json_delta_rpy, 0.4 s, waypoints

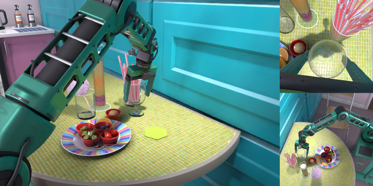R 902 377 96, 2 31 -95, 100 -4 0, 112. Camera 274 -518 549, 54 75 -37, 81 -59 0

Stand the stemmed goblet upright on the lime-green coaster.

{"arm": {"position": {"x": -0.6, "y": 8.9, "z": -0.2}, "rotation": {"roll": 0.1, "pitch": 0.0, "yaw": 0.1}}}
